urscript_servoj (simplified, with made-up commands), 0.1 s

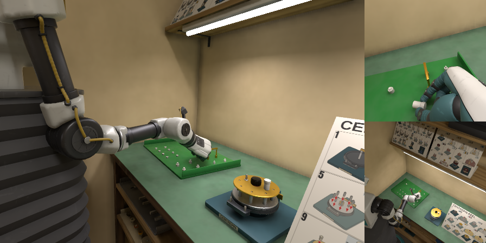R joints 7 1 84 -3 -39 68, 554 -229 35, 49 50 -72, 66 -75 -8, 2, tips 15 35 124, 16 60 126, 7 44 67, -10 41 60, -21 40 54. Torso joints 426. Base. Camera -137 -663 323, 78 59 -19, 61 -79 4
servoj([0.1188, 0.0238, 1.4710, -0.0598, -0.6841, 1.1841])
rq_move(249)
set_thumb([0.015, 0.035, 0.124])
set_index([0.016, 0.060, 0.126])
set_middle([0.007, 0.044, 0.067])
set_ring([-0.010, 0.041, 0.060])
set_little([-0.021, 0.040, 0.054])
set_torso([0.426])
set_base([0.000, 0.000, 0.0000])

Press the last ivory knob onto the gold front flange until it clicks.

servoj([0.1351, 0.0057, 1.4956, -0.1404, -0.7785, 1.1447])
rq_move(255)
set_thumb([0.016, 0.039, 0.123])
set_index([0.016, 0.055, 0.125])
set_ring([-0.010, 0.041, 0.059])
set_little([-0.021, 0.040, 0.053])
set_base([0.000, 0.000, 0.0002])
